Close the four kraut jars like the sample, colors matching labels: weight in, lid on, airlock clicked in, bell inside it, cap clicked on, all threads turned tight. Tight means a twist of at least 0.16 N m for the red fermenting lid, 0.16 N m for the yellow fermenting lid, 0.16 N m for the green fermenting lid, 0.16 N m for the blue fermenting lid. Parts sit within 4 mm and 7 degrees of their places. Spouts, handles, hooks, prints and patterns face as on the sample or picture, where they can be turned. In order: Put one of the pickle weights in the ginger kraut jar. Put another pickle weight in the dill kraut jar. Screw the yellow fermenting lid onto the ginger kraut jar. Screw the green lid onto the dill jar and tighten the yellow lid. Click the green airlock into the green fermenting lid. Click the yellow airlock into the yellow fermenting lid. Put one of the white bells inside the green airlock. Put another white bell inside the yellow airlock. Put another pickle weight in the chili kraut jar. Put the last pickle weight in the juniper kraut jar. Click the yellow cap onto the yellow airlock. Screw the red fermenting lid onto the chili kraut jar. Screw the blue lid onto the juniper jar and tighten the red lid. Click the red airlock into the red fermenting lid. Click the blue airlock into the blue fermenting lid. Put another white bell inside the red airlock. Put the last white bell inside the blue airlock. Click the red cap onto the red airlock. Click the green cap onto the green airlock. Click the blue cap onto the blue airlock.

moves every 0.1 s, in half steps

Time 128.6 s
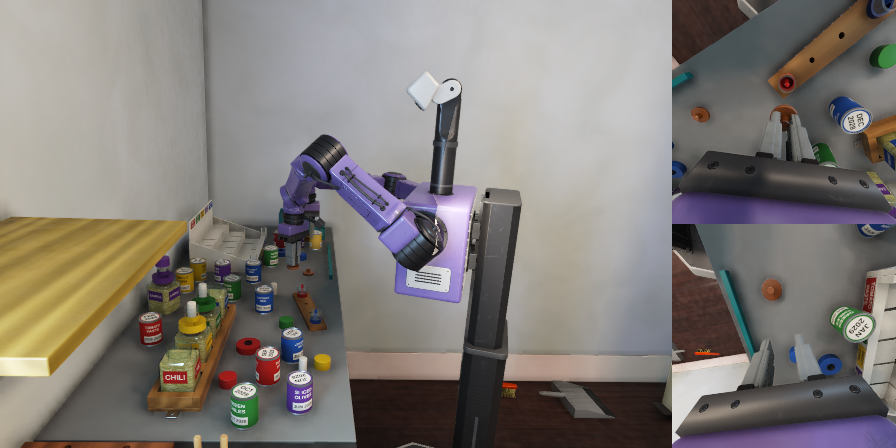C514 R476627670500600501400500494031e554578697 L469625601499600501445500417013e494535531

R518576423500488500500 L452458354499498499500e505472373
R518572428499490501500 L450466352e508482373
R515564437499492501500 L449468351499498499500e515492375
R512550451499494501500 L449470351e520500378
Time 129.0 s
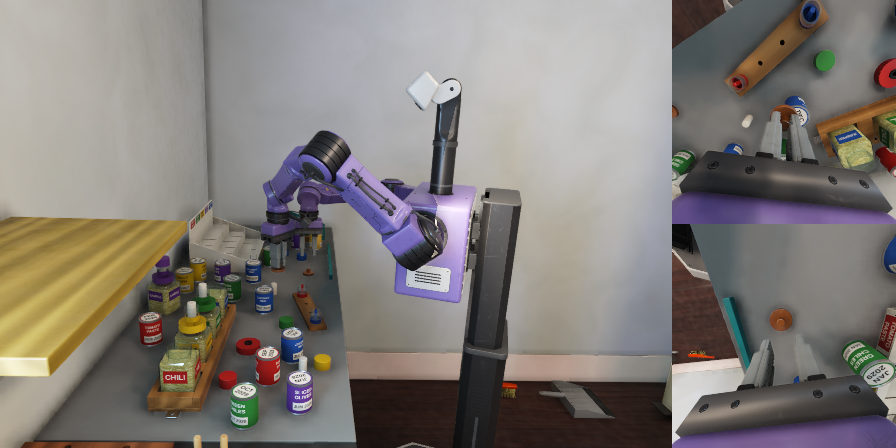C514 R478639658500600500401500488031e553584696 L460619576500600501445501416013e495531509

R508534465 L450470352497496500500e524506382
R506518480500496500500 L450470352
R503508492 L452470351
L450470350499498499500e536524398
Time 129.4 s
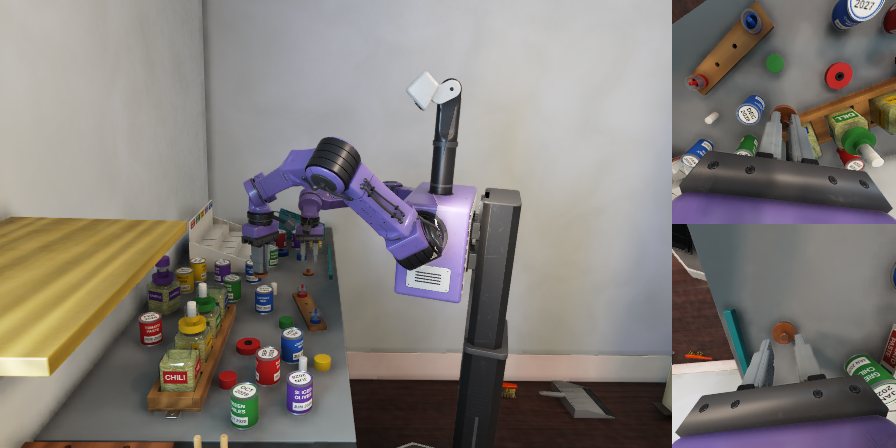C514 R479642654500600500401500486031e552586696 L452614551500600501447501415013e500532489

L449470351e535530405
L449470351497496500500e534534414
L448470349
L449472351
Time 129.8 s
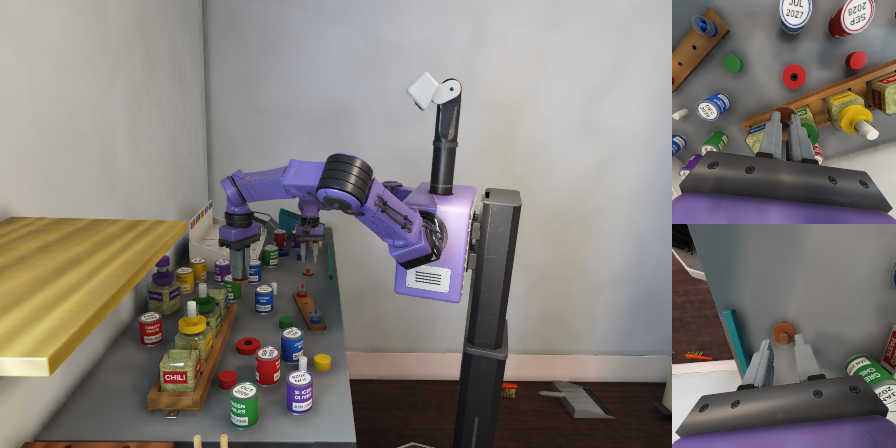C514 R479642654500600500401500486031e552587696 L443608526500600501448501415013e505537474

L449470351497498500500
L449470351e523534451
L449470348500496500500e517534460
L449474348e510532469
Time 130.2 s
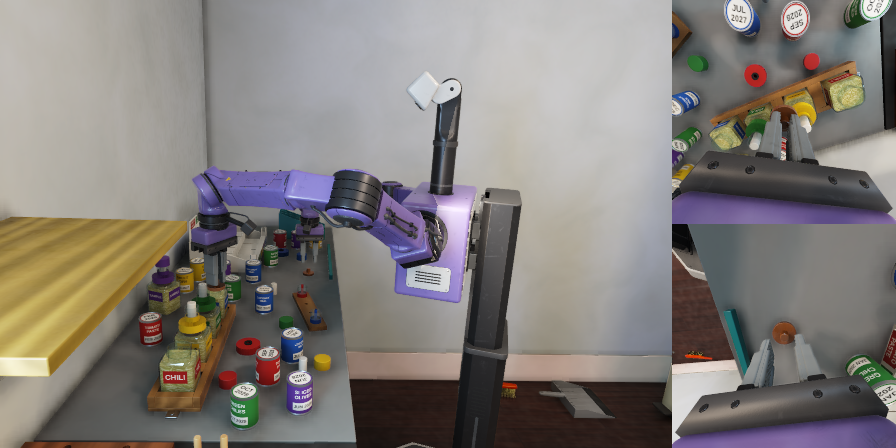C514 R479642654500600500401500486031e552586696 L434603501500600501449501414013e510543465

L450478350e501528480
L453498355497498500500e492528488
L455522367e486532491
L464554397e483538491
